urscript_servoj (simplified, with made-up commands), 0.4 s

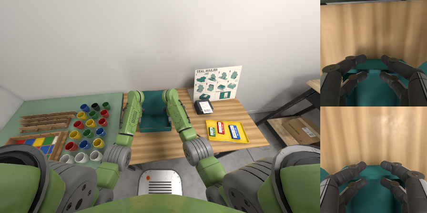R joints -18 -9 69 38 129 124 -29, 505 -90 96, 2 -13 -99, -100 -6 -1, 25, tips 18 -20 147, 18 21 147, -18 20 146, -18 -21 147. L joints -8 -13 62 56 123 134 -40, 489 169 97, -1 12 -99, 100 5 0, 24, tips 19 20 147, 18 -20 146, -18 -20 147, -18 20 147. Torso joints 767. Base. Head 0 54. Camera 100 0 804, 58 0 -81, 0 -100 0
right: servoj([-0.3208, -0.1498, 1.2049, 0.6640, 2.2518, 2.1719, -0.5145])
right: rq_move(205)
right: set_thumb([0.018, -0.020, 0.147])
right: set_index([0.018, 0.021, 0.147])
right: set_middle([-0.018, 0.020, 0.146])
right: set_ring([-0.018, -0.021, 0.147])
left: servoj([-0.1443, -0.2268, 1.0760, 0.9706, 2.1486, 2.3365, -0.6997])
left: rq_move(206)
left: set_thumb([0.019, 0.020, 0.147])
left: set_index([0.018, -0.020, 0.146])
left: set_middle([-0.018, -0.020, 0.147])
left: set_ring([-0.018, 0.020, 0.147])
set_torso([0.767])
set_base([0.000, 0.000, 0.0000])
set_head([0.0016, 0.9495])

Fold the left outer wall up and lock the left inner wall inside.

right: servoj([-0.3216, -0.1447, 1.1907, 0.6563, 2.2496, 2.1644, -0.5081])
right: rq_move(172)
right: set_thumb([0.018, -0.031, 0.147])
right: set_index([0.018, 0.031, 0.147])
right: set_middle([-0.018, 0.040, 0.148])
right: set_ring([-0.018, -0.030, 0.147])
left: servoj([-0.1495, -0.2191, 1.0553, 0.9670, 2.1488, 2.3170, -0.6818])
left: rq_move(205)
left: set_middle([-0.018, -0.020, 0.148])
left: set_ring([-0.018, 0.024, 0.149])
set_torso([0.766])
set_base([0.000, 0.000, 0.0001])
